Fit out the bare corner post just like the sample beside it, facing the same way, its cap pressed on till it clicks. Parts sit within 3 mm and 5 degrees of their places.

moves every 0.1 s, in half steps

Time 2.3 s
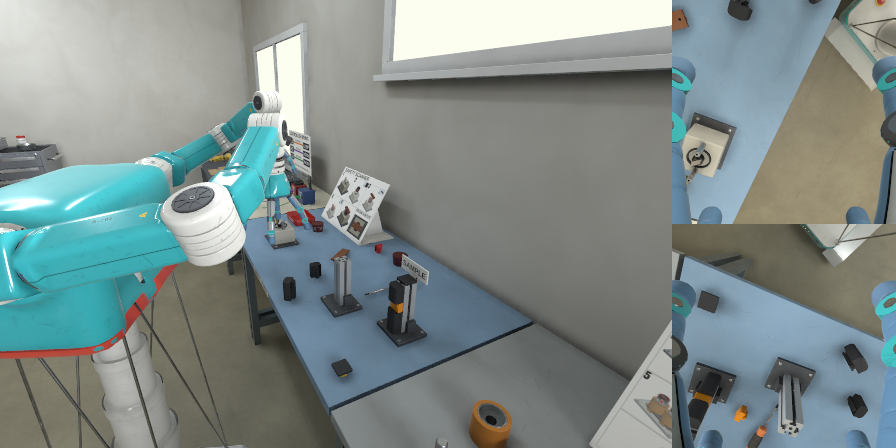C522 R466573427500600500493500600126t500427623i572500623m500572623r428500623e453544361 L448562522501600500507500400126t500573623i573500623m500427623r427500623e396541561

R497498499 L497498499t500499500i499500500m500501500r501500500
R499500487e501498486 L500506496t500491500i491500500m500509500r509500500
R500502468e500490463 L502522487t500488500i488500500m500512500r512500500e497498502
R503508443e498478435 L504542475499496498500t500489500i489500500m500511500r511500500e489490501
R504512422e491468411 L507558467497490495500t500492500i489500500m500511500r511500500e492498502
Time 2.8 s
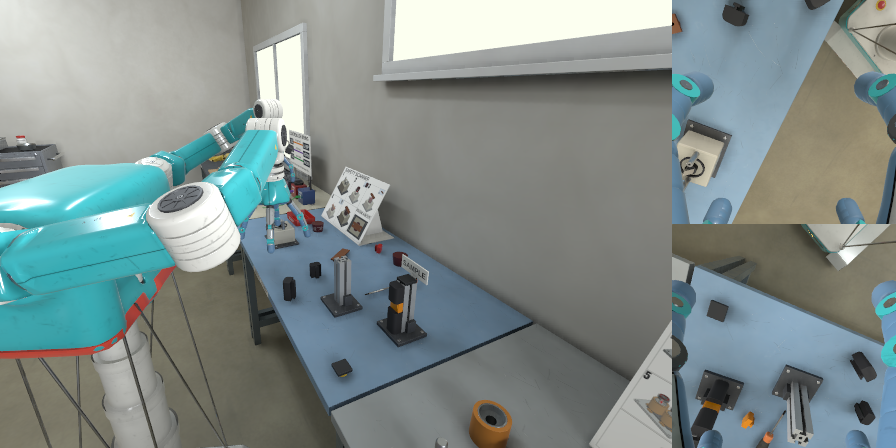C522 R467575418500600500494500600126t500427623i572500623m500572623r428500623e453542353 L449569518501600499510499400107t500560623i560500623m500440623r440500623e395541561

R504518404501500497500e485480396 L508572461496486493500t500494500i489500500m500511500r511500500e501510502
R504522392499500494500e480500387 L510584456493482492500t500495500i490500500m500510500r510500500
R506524387500500491500 L511588455492478491500t500495500i496500500m500504500r504500500
R506524384498500488500 L511590455493476488500t500494500i497500500m500503500r503500500e516544500
R505524385498500485500 L509592454493476488500t500499500i493500500m500507500r507500500e520550498
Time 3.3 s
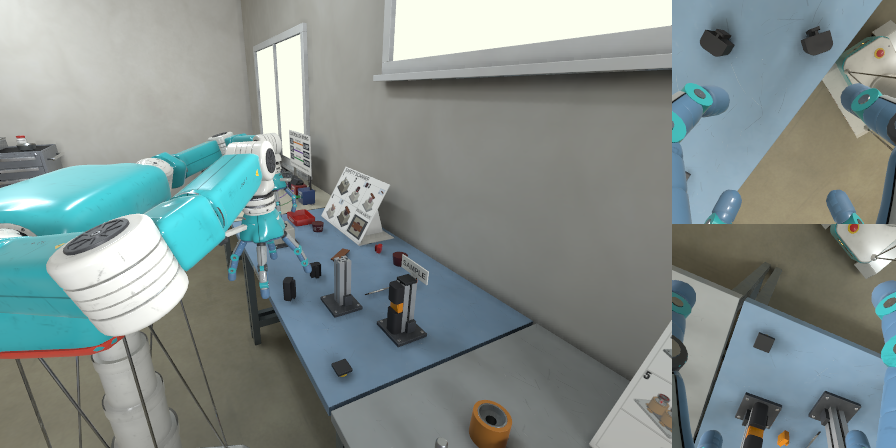C522 R469582387509600499494501600126t500427623i572500623m500572623r428500623e447542323 L453594506510599495528492404088t500552624i550500623m500450623r450500623e397548562

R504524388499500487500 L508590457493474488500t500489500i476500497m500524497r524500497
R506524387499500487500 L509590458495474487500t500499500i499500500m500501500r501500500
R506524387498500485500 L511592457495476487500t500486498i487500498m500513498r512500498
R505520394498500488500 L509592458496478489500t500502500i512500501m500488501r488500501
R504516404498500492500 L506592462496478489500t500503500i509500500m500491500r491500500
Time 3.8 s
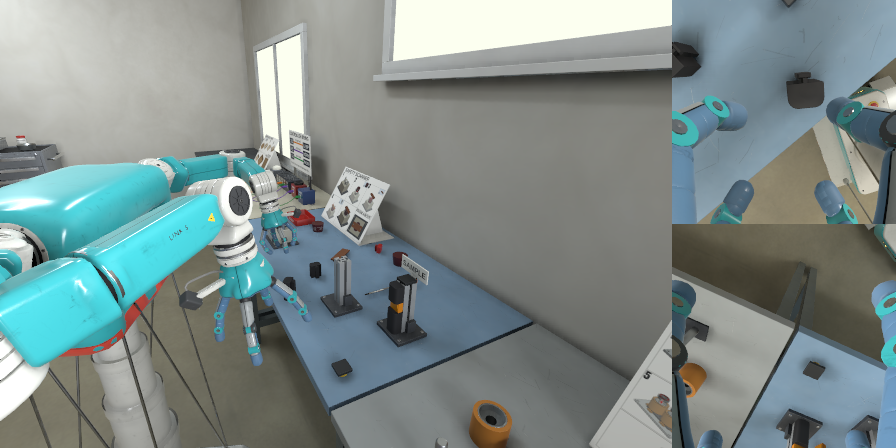C522 R471589357521598499494503600126t500427623i572500623m500572623r428500623e429546296 L456621494522597494548483414071t500544623i541500623m500459623r459500623e404563559

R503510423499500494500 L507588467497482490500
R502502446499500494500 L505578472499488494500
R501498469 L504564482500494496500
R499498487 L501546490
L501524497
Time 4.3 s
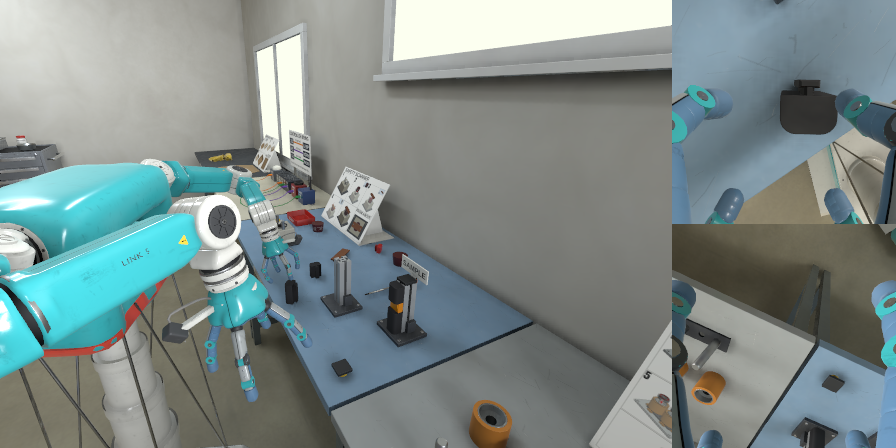C522 R471591346524597498494503600126t500427623i572500623m500572623r428500623e419545288 L458639489527596495554480418083t500549623i548500623m500452623r451500623e408578555

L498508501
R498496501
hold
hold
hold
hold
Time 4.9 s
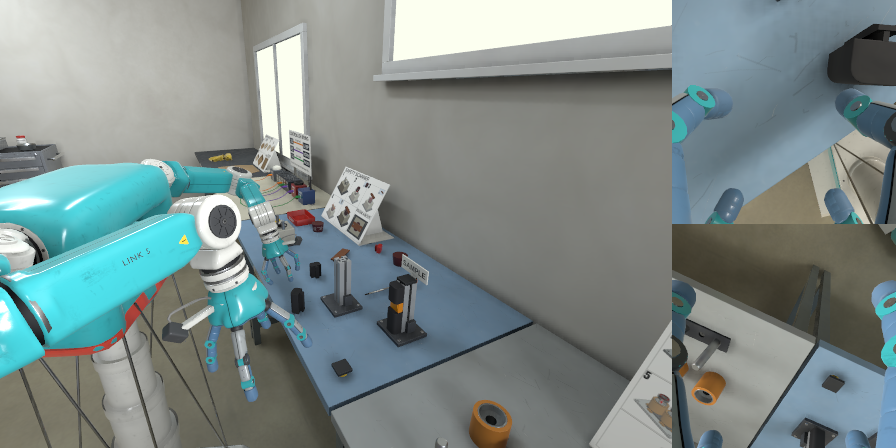C522 R471591347524597498494504600126t500427623i572500623m500572623r428500623e419545288 L458640489527596495554480418084t500549623i549500623m500452623r451500623e408579555

R498494501 L497492499
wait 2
R497496499
hold
L500494500
L503480494
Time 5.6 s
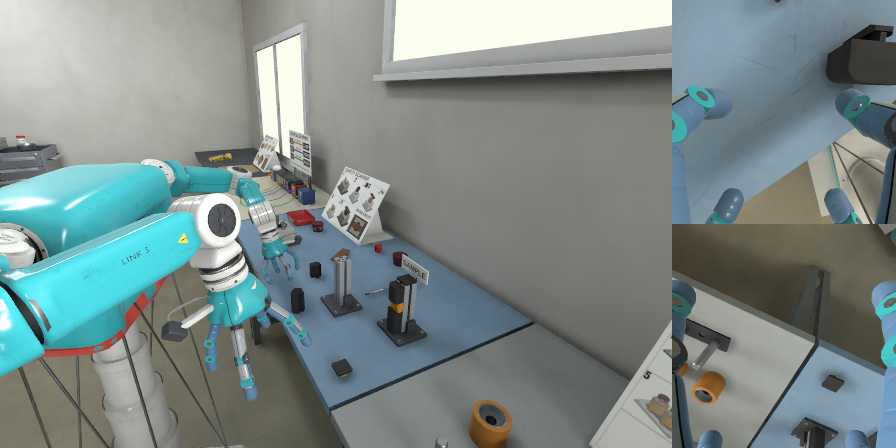C522 R471590347524597498494504600126t500427623i572500623m500572623r428500623e419545288 L458639489527596495554480418084t500549623i549500623m500452623r451500623e408578555

L508468482500502500500
L520464459500506500500
L531470441500508500500
L534494438500508500500
L528518443500506500500
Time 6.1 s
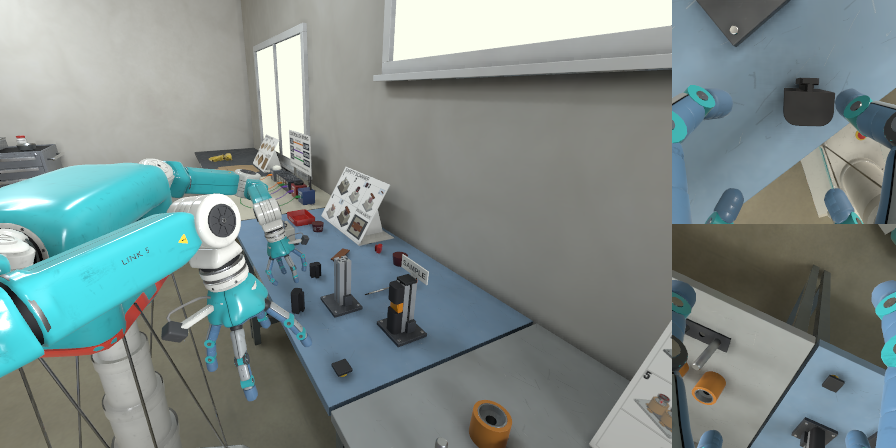C522 R471591346524597498494504600126t500427623i572500623m500572623r428500623e419545288 L465634475527596493549481415084t500549623i549500623m500451623r451500623e418579546

L516528463500504500500
L506528485
L500516496
hold
hold
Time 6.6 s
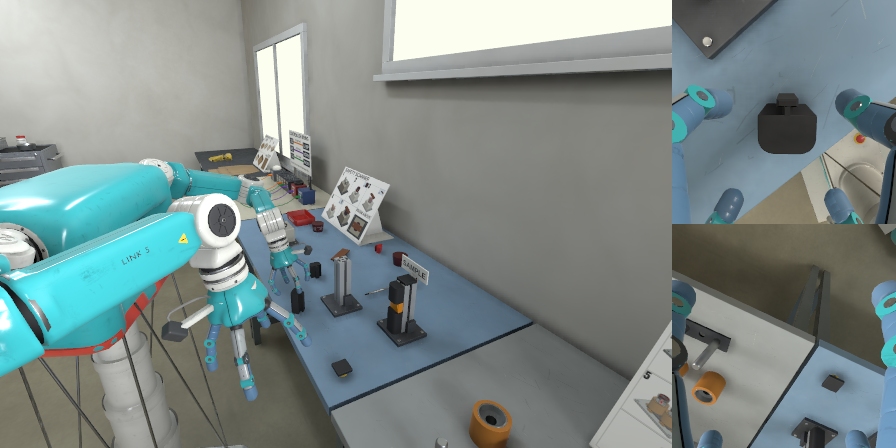C522 R471590347524597498494504600126t500427623i572500623m500572623r428500623e419545288 L467639472526596493548481415084t500549623i549500623m500451623r451500623e421583541

L491508500499502498500
L485518502
L483522503
L488522502501502497500e495506503
L494520501
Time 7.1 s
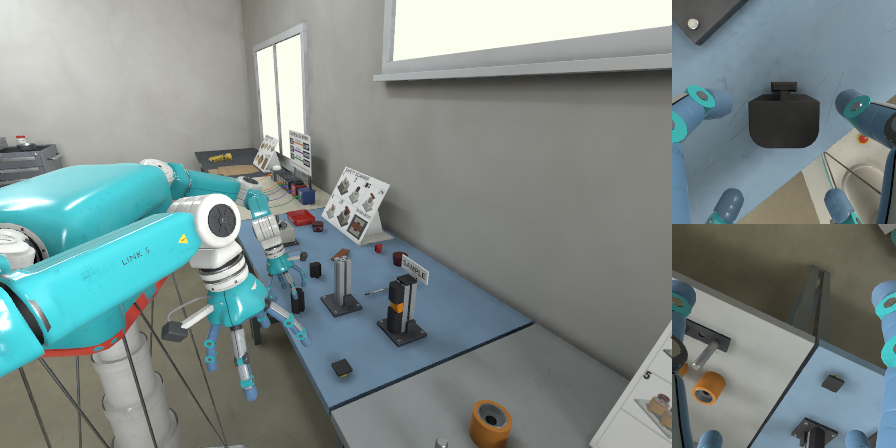C522 R471591347524597498494504600126t500427623i572500623m500572623r428500623e419545288 L464645472528596493547480414084t500549623i549500623m500451623r451500623e419585542

L497516499500500500500
L497512499
L498506501
hold
hold
Lt500496500i496500500m500504500r504500500
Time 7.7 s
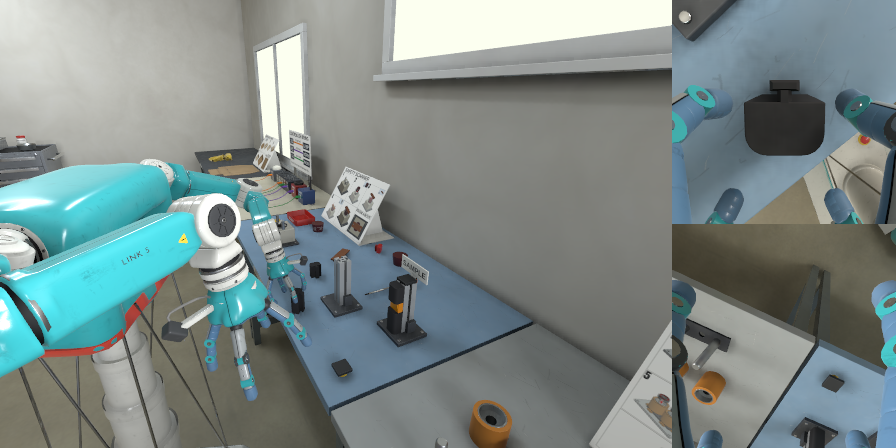C522 R471590347524597498494504600126t500427623i572500623m500572623r428500623e419545288 L464648472528596493547480414084t500549623i548500623m500452623r451500623e419587542

Lt500488500i488500500m500512500r512500500
Li488500500m500512500r512500500
Lt500488500i488500500m500512500r512500500
Lt500488500i488500500m500512500r512500500
Lt500496500i497500500m500503500r503500500
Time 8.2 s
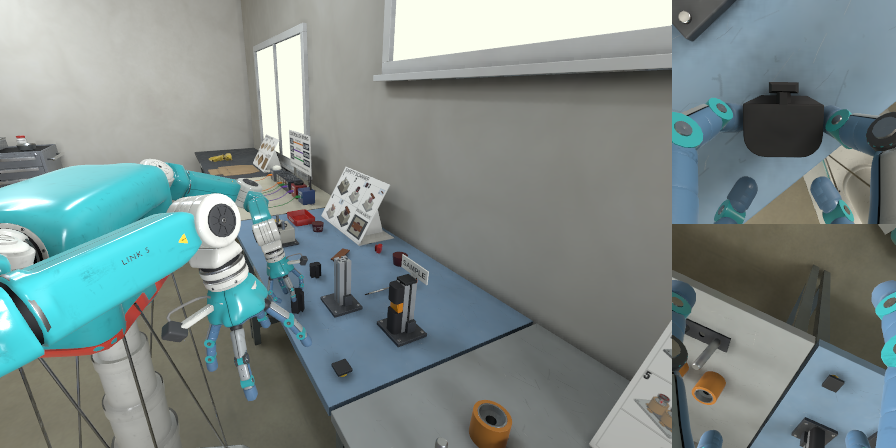C522 R471590347524597498494504600126t500427623i572500623m500572623r428500623e419545288 L464648472528596493547480414053t500534624i536500624m500467623r467500623e419587542

Lt500494498i490500498m500508498r508500498
Lt500488495i480500493m500515494r515500494
L500496500t500483493i474500490m500521491r521500491
L499488498m500516494r516500494
L499480498t500481493i473500490m500511496r511500496
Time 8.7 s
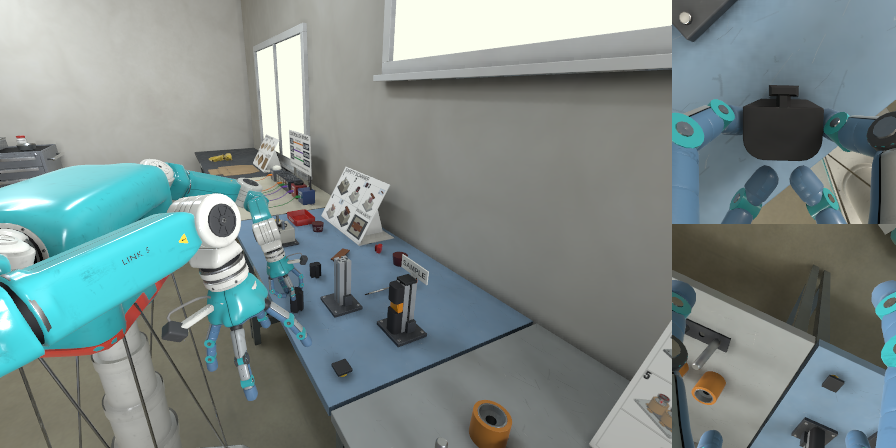C522 R471590347524597498494504600126t500427623i572500623m500572623r428500623e419545288 L464647472527596493547480414032t500533623i534500623m500487616r487500616e419587542

L498470501t500481494m500505499r505500499
L500462500m500502500r502500500
L500462500
L498468501
L497480499
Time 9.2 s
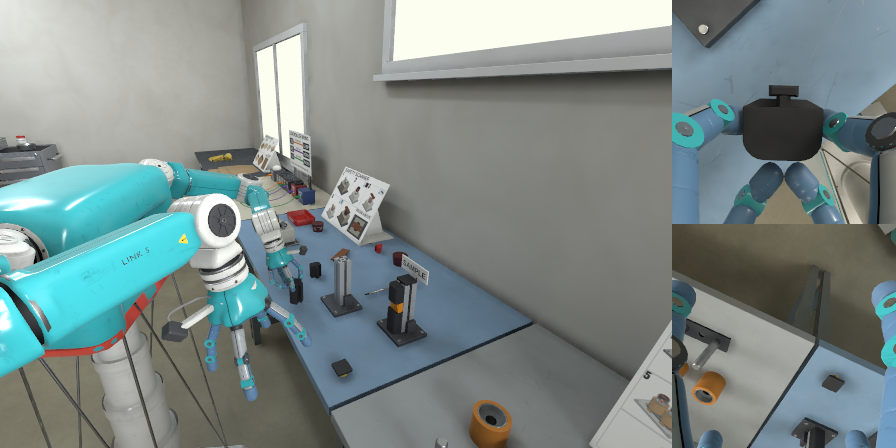C522 R471590347524597498494504600126t500427623i572500623m500572623r428500623e419545288 L464639472528596493547480414029t500532623i534500623m500490615r490500615e420583543

hold
hold
hold
L503478501500498500500
L507456501500492500500
L518434499499478498500
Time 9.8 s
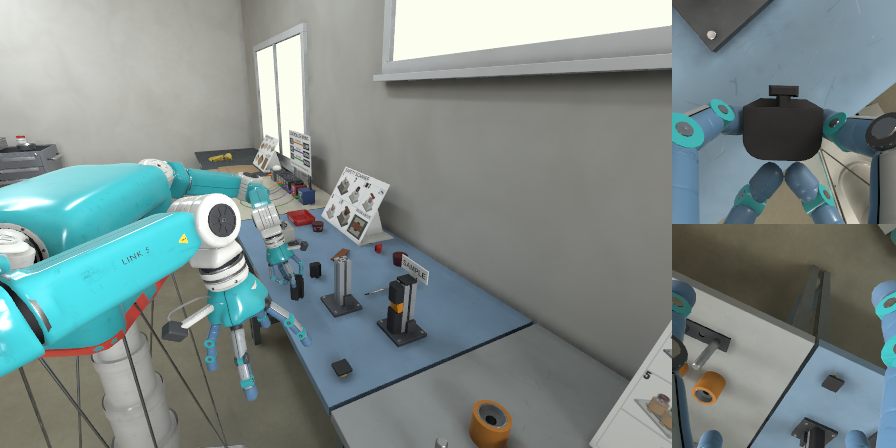C522 R471590347524597498494504600126t500427623i572500623m500572623r428500623e419545288 L465635472528596493549480415029t500532623i534500623m500490615r490500615e421580543

L531420499499466498500
L547412499500452500500
L559408499500442500500
L568408499502440499500
L572414498502442499500
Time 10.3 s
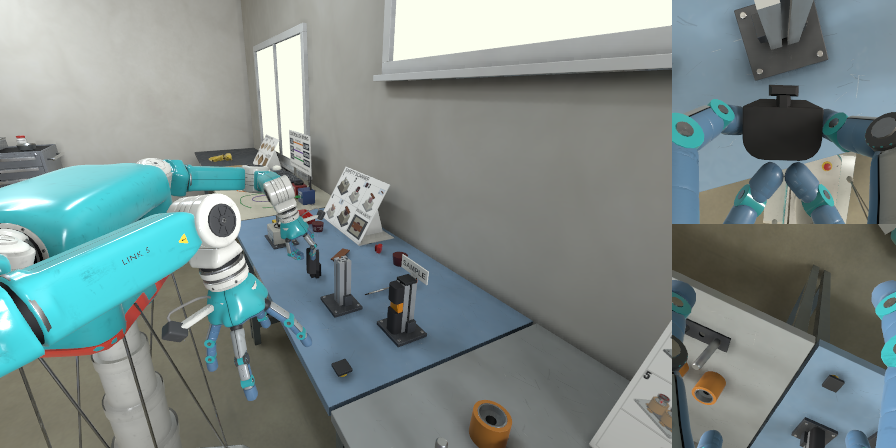C522 R471590347524597498494504600126t500427623i572500623m500572623r428500623e419545288 L479612473528596506582479446029t500532623i534500623m500490615r490500615e431570534

L568432499501456497500i473499490
L562452500499472498500i473499490
L544480501500486500500i473499490
L526502501i473498490
L512508500i473498490
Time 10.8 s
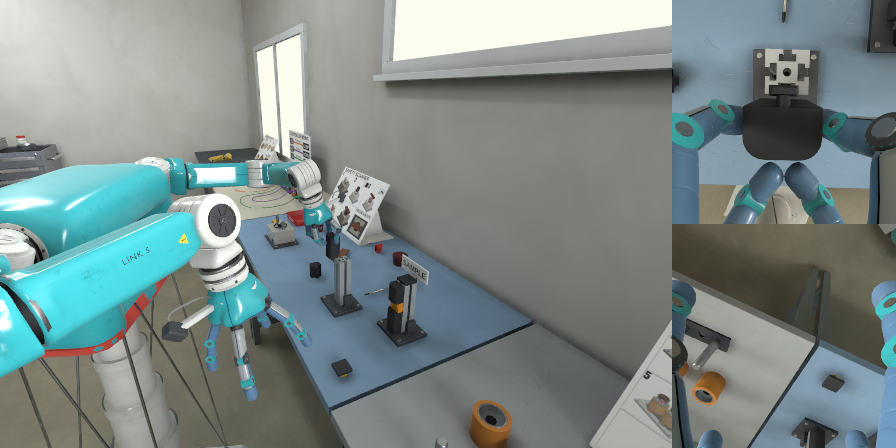C522 R471591347524597498494504600126t500427623i572500623m500572623r428500623e419545288 L493603473526596513592480468029t500532623i534500623m500490615r490500615e437564524

L503504501i473498490
Li473498490
L497498499i473498490
Li473498490
Li473498490
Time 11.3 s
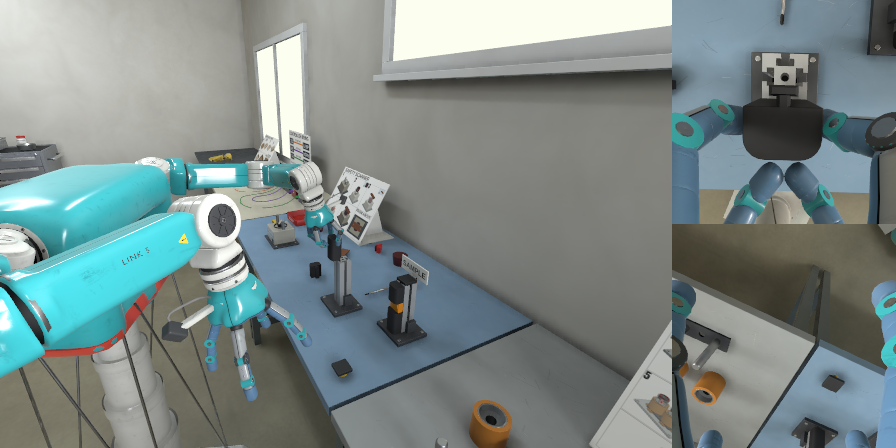C522 R471590347524597498494504600126t500427623i572500623m500572623r428500623e419545288 L494604473526596513592479468029t500532623i534500623m500490615r490500615e437565524

Li473498490
L496498497501500497500i473498490
L495502498i473498490
L495504498i473498490
L495504498499498498500i473498490
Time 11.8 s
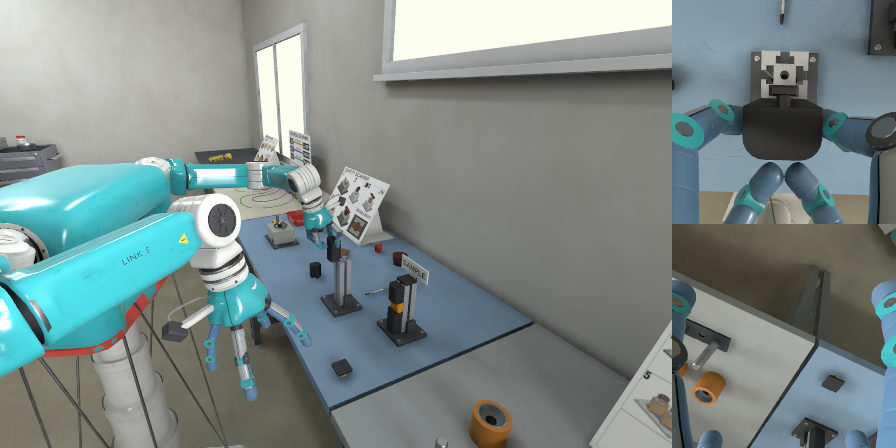C522 R471590347524597498494504600126t500427623i572500623m500572623r428500623e419545288 L493605472527595513592478468029t500532623i534500623m500490615r490500615e437566524

L496504497i473498490
L497502499i473497490
L497504499i473497490
L497504499i473497490
L500506500i473497490
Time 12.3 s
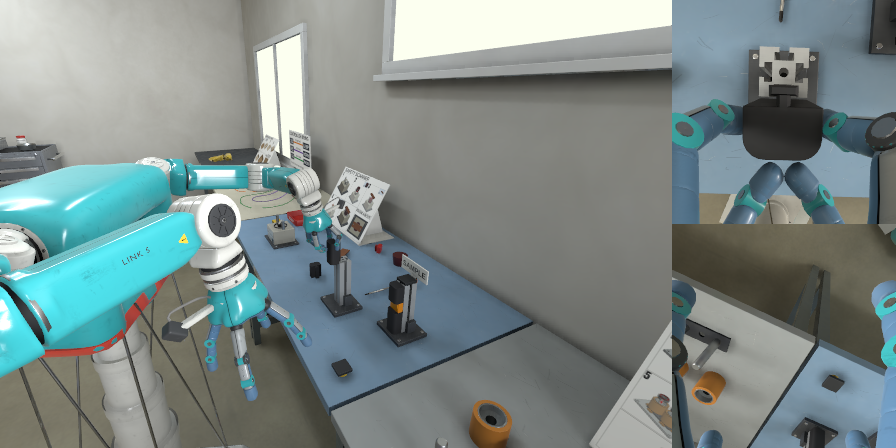C522 R471590347524597498494504600126t500427623i572500623m500572623r428500623e419545288 L493608472528595513592478468029t500532623i534500623m500490615r490500615e437567524

L500506500i473497490
Li473497490
Li473497490
Li473497490
Li473497490
L498498501i473497490
L498508501i473497490
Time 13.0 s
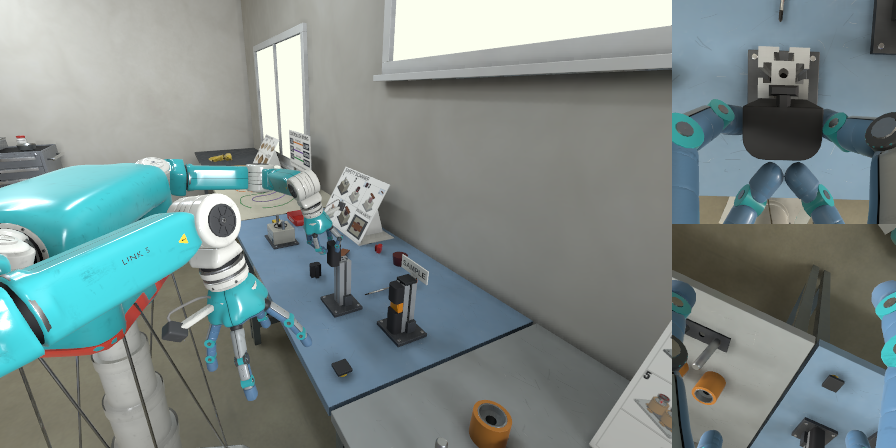C522 R471590347524597498494504600126t500427623i572500623m500572623r428500623e419545288 L493609472528595513592478468029t500532623i534500623m500490615r490500615e437568524

L497522499i473497490
L497542499503500496500i473497490
L497558499506500490500i473496490
L497566499508500482500i473496490
L497566499511500475500i473496490
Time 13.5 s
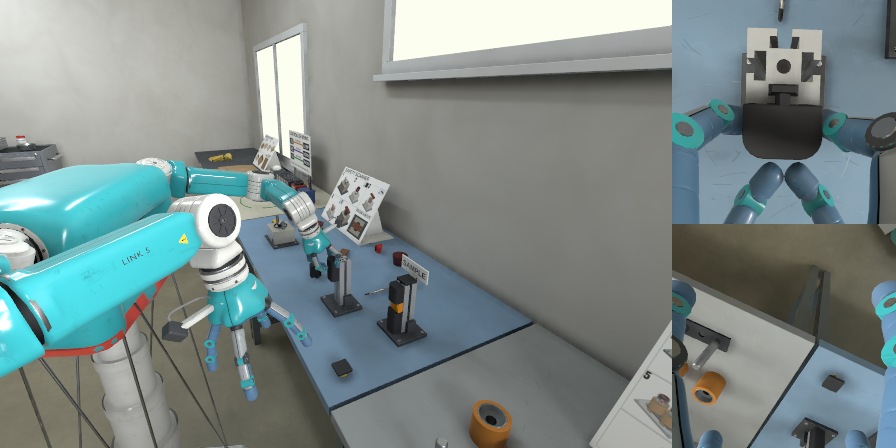C522 R471590347524597498494504600126t500427623i572500623m500572623r428500623e419545288 L494623472535592517590472467029t500532623i534500623m500490615r490500615e435575525

L498568501512500473500i473496490
L498568501511500475500i472496490
L497566499507500484500i472496490
L500560500503500494500i472496490
L500546500501500497500i472496490
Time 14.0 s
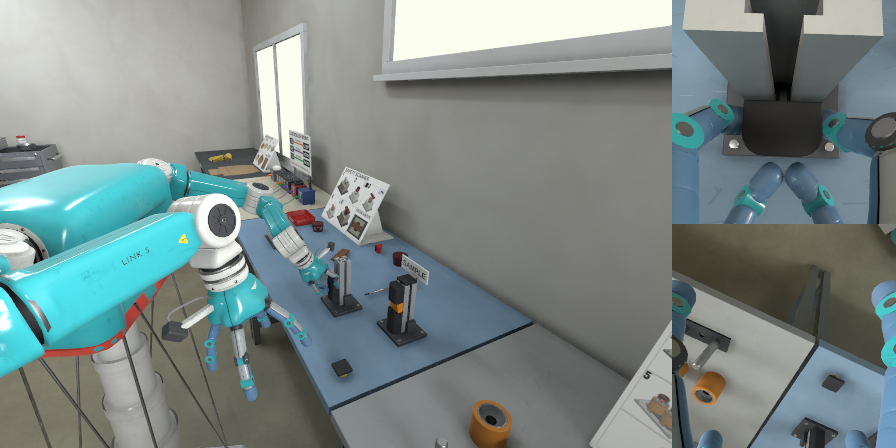C522 R471590347524597498494504600126t500427623i572500623m500572623r428500623e419545288 L494643472550583524585460465029t500532623i534500623m500490615r490500615e433585523

L498528501i472496490
L498514501i472496490
L500508500t500486496i479497493
Lt500495499i492499499
Lt500501500i501500500m500499500r499500500
Lt500502500i502500500m500498500r498500500
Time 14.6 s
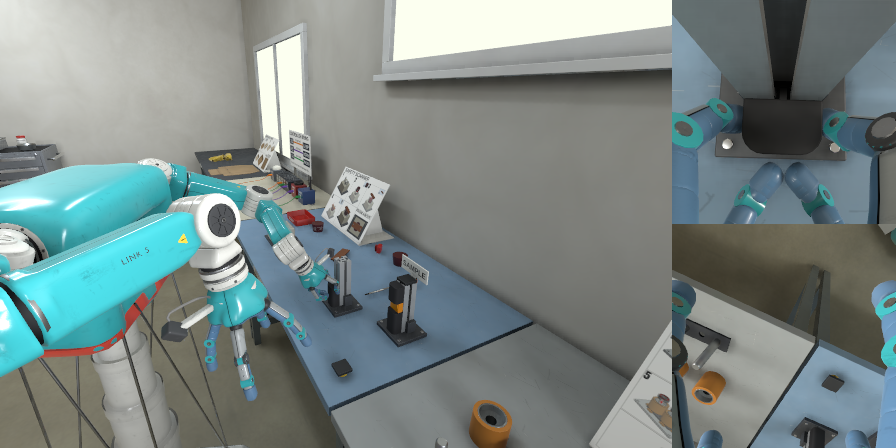C522 R471590347524597498494504600126t500427623i572500623m500572623r428500623e419545288 L494647472550583524584460465031t500534623i536500623m500489615r489500615e432588522

Lt500503500i502500500m500496501r496500501
Lt500504500i503500500m500495501r495500501
Lt500512500i512500500m500476506r477500506
Lt500519499i520500499m500469506r469500506
L498496501t500512500i513500500m500471506r471500506
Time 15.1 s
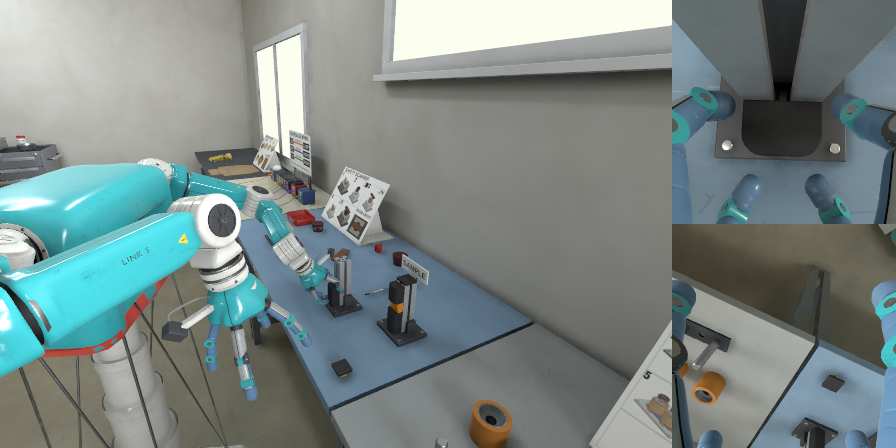C522 R471590347524597498494504600126t500427623i572500623m500572623r428500623e419545288 L494647472550583524584459465070t500549623i550500623m500466622r466500622e432588522

Lt500504500i504500500m500481502r481500502
Lt500498500i497500500r490500501
Li496500500m500495500
hold
hold
L491478496t500499500i498500500m500501500
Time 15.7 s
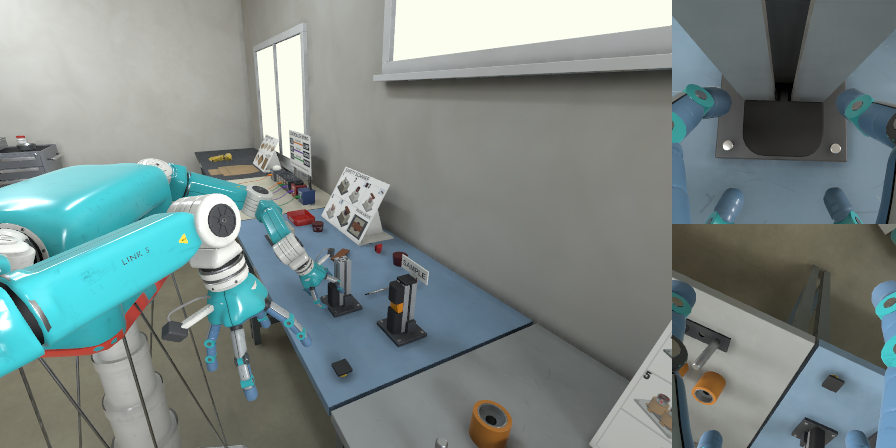C522 R471590347524597498494504600126t500427623i572500623m500572623r428500623e419545288 L494647472550583524584460465084t500549623i549500623m500452623r452500623e432588522

L482456492498498501500m500501500
L474432487497490506500t500499500
L469414485493476516500
L467402486483458523500
L467398491475446530500e521442488
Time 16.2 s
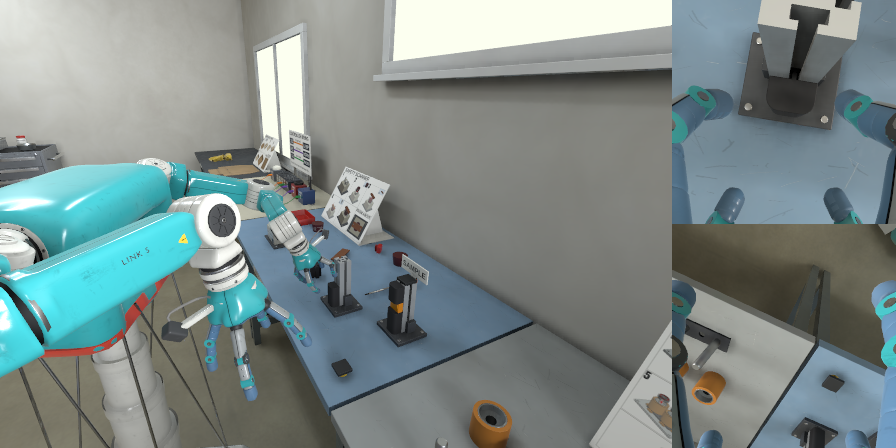C522 R471590347524597498494504600126t500427623i572500623m500572623r428500623e419545288 L487628469537590525593467484082t500548623i548500623m500452623r452500623e435581521

L474402503470440533500e518412504
L483412519466436530500e503416526
L502438545461436524500e487460542
L522468568460438518500e473498554
L534494582458438514500
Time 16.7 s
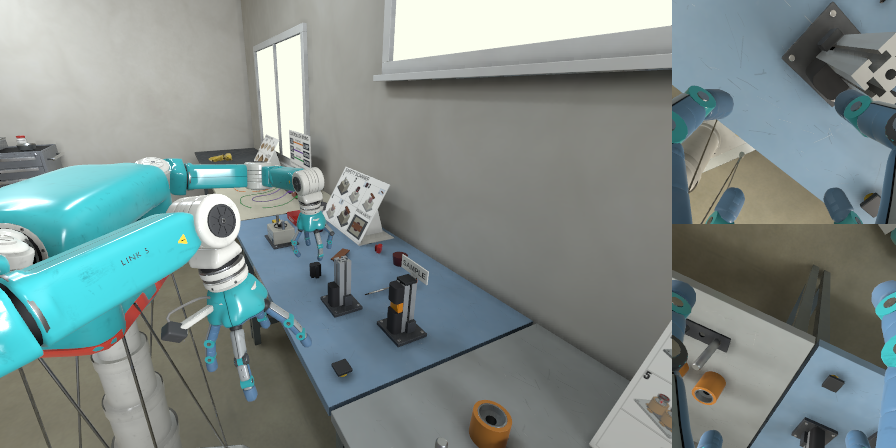C522 R471591347524597498494504600126t500427623i572500623m500572623r428500623e419545288 L485610477503600502589496546082t500548623i548500623m500452623r452500623e434567529

L540510583457438510500
L542522587458438503500
L543528588460440497500
L540526588465450494500
L536518581476466493500
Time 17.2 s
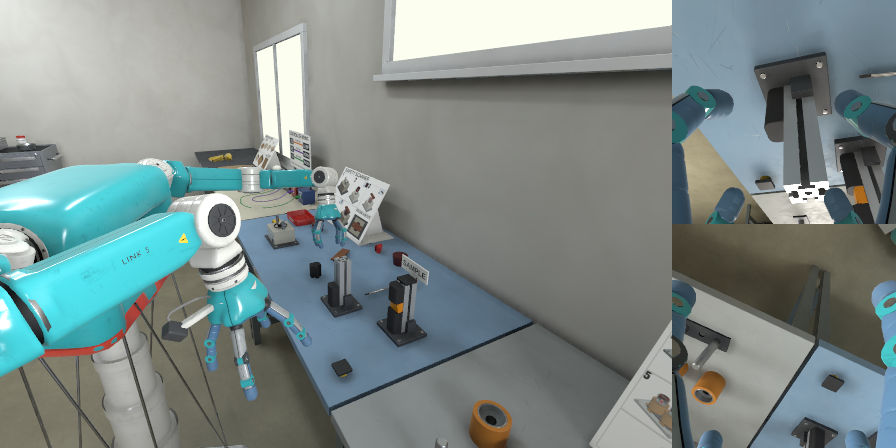C522 R471590347524597498494504600126t500427623i572500623m500572623r428500623e419545288 L495615498507594468554523581082t500548623i548500623m500452623r452500623e423575543

L527506561488482495500
L516498541
L505496522
hold
hold
